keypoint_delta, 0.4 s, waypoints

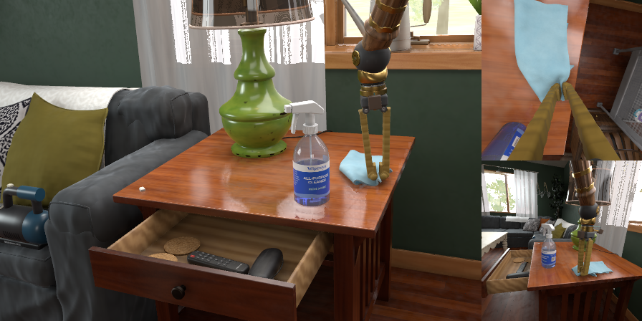R 347 526 1345, 6 100 -5, 98 -7 -17, 3. Camera 1188, -2 33 94, 100 7 0

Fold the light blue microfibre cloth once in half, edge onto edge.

R439491542564488461553478462
